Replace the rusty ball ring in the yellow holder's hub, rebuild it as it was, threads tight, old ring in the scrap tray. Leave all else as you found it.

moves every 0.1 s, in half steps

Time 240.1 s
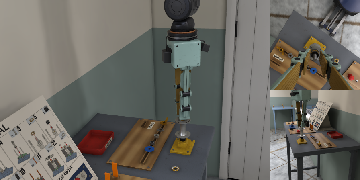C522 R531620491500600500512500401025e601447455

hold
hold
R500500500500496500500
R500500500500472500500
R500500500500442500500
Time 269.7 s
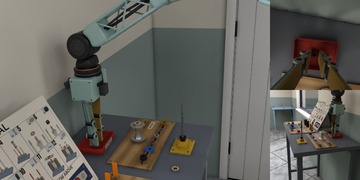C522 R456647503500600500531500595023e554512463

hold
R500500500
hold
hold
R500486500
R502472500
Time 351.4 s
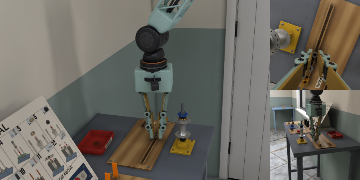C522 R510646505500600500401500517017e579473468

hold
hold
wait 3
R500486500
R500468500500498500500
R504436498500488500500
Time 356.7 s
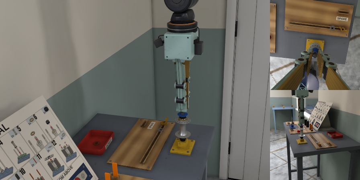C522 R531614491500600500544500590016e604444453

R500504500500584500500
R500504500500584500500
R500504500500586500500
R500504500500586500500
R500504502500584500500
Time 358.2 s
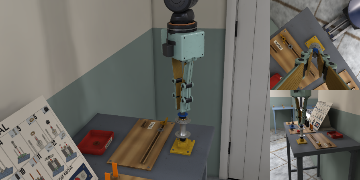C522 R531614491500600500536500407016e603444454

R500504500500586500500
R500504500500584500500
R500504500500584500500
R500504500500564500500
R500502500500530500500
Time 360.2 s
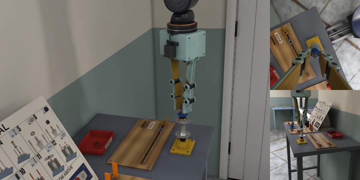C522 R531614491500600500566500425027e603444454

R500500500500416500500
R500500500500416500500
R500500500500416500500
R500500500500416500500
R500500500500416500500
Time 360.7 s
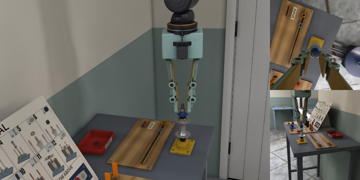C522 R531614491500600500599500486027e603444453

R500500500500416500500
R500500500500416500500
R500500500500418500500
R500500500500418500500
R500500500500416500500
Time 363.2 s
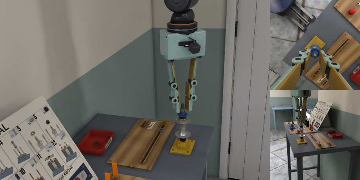C522 R531614491500600500402500478027e604444454

hold
hold
hold
hold
hold
R500500500500502500500
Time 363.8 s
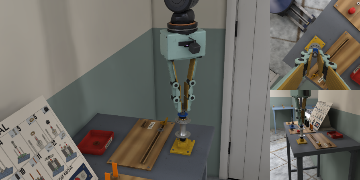C522 R531614491500600500402500479016e604444454

R500500500500528500500
R500500500500560500500
R500500500500578500500
R500500500500582500500
R500500500500584500500
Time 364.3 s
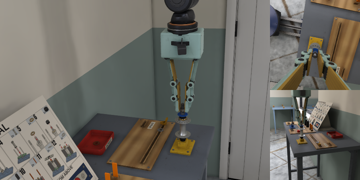C522 R531614491500600500407500537016e604444454

R500500500500584500500
R500500500500584500500
R500500500500584500500
R500500500500584500500
R500500500500584500500
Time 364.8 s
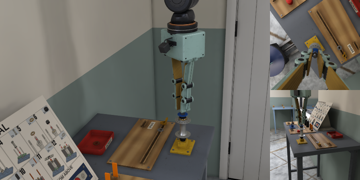C522 R531614491500600500453500588016e604444453

R500500500500584500500
R500500500500584500500
R500500500500584500500
R500500500500584500500
R500500500500584500500
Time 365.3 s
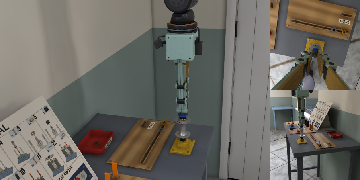C522 R531614491500600500528500596016e603444453

R500500500500584500500
R500500500500584500500
R500500500500584500500
R500500500500584500500
R500500500500584500500
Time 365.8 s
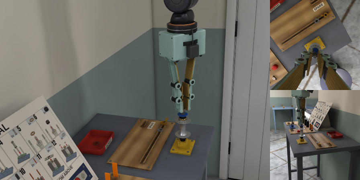C522 R531614491500600500591500542016e603444454

R500500500500584500500
R500500500500584500500
R500500500500584500500
R500500500500584500500
R500500500500584500500
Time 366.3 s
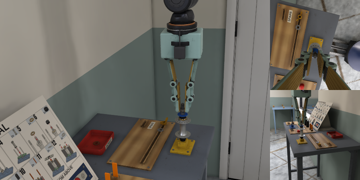C522 R531614491500600500597500474016e603444454

R500500500500584500500
R500500500500584500500
R500500500500584500500
R500500500500584500500
R500500500500584500500
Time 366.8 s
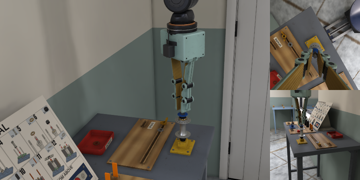C522 R531614491500600500544500410016e603444454

R500500500500584500500
R500500500500584500500
R500500500500584500500
R500500500500578500500
R500500500500548500500
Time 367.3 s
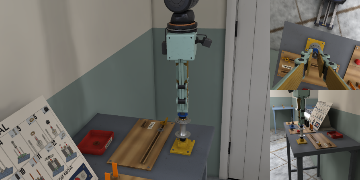C522 R531614491500600500477500403016e603444454

R500500500500518500500
hold
hold
R500500500500500500511
hold
hold
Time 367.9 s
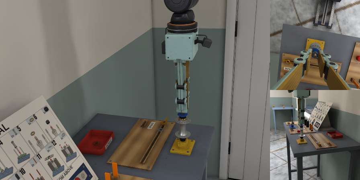C522 R531614491500600500469500405026e603444454

hold
R500500500500494500500
R500500500500464500500
R500500500500434500500
R500500500500418500500
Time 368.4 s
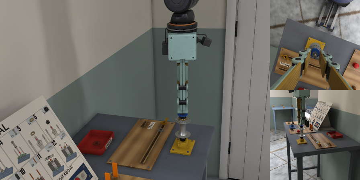C522 R531614491500600500494500400027e603444454

R500500500500416500500
R500500500500416500500
R500500500500416500500
R500500500500416500500
R500500500500416500500
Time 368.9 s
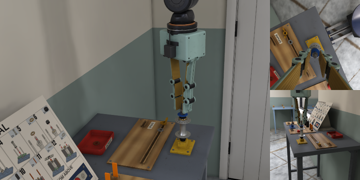C522 R531614491500600500559500420027e603444454

R500500500500416500500
R500500500500416500500
R500500500500416500500
R500500500500416500500
R500500500500416500500
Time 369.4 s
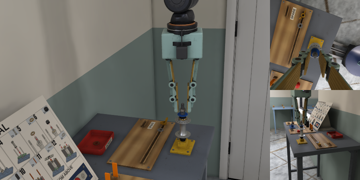C522 R531614491500600500600500492027e603444454

R500500500500416500500
R500500500500416500500
R500500500500416500500
R500500500500418500500
R500500500500416500500
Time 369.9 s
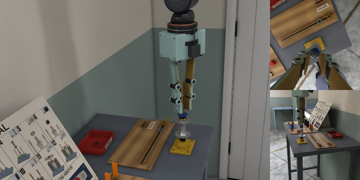C522 R531614491500600500582500558027e603444454

R500500500500416500500
R500500500500416500500
R500500500500418500500
R500500500500416500500
R500500500500416500500
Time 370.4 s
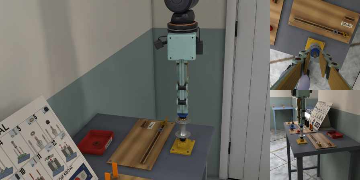C522 R531614491500600500511500599027e604444454

R500500500500416500500
R500500500500416500500
R500500500500416500500
R500500500500416500500
R500500500500416500500
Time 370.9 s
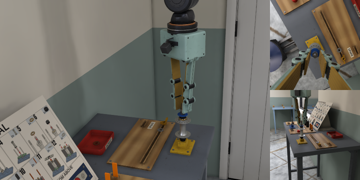C522 R531614491500600500438500578027e603444454

R500500500500416500500
R500500500500416500500
R500500500500418500500
R500500500500416500500
R500500500500416500500
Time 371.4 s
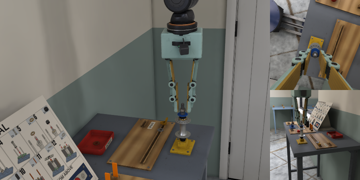C522 R531614491500600500401500513027e603444454

R500500500500426500500
R500500500500458500500
hold
hold
R500500500500500500481
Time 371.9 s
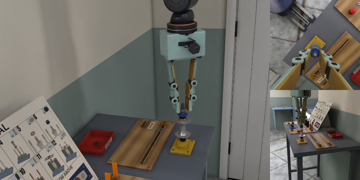C522 R531614491500600500402500478027e603444454

hold
hold
hold
hold
hold
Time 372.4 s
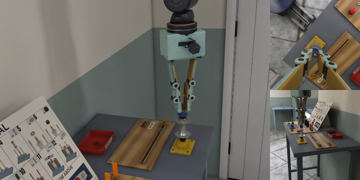C522 R531614491500600500402500478016e603444454

R500500500500512500500
R500500500500542500500
R500500500500570500500
R500500500500582500500
R500500500500584500500
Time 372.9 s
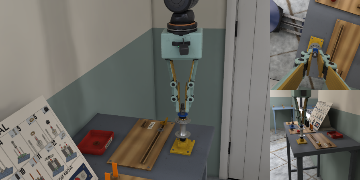C522 R531614491500600500404500529016e603444454

R500500500500584500500
R500500500500584500500
R500500500500584500500
R500500500500584500500
R500500500500584500500
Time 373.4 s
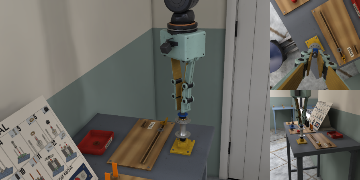C522 R531614491500600500452500588016e603444454

R500500500500584500500
R500500500500584500500
R500500500500584500500
R500500500500584500500
R500500500500582500500
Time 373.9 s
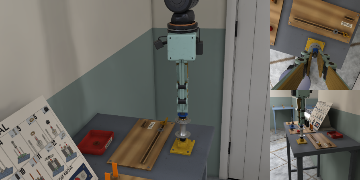C522 R531614491500600500527500596016e603444454

R500500500500584500500
R500500500500584500500
R500500500500584500500
R500500500500584500500
R500500500500584500500
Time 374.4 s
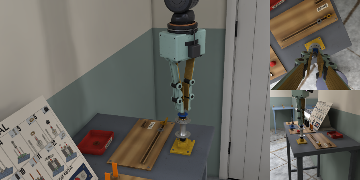C522 R531614491500600500586500550016e603444454

R500500500500584500500
R500500500500584500500
R500500500500584500500
R500500500500584500500
R500500500500584500500
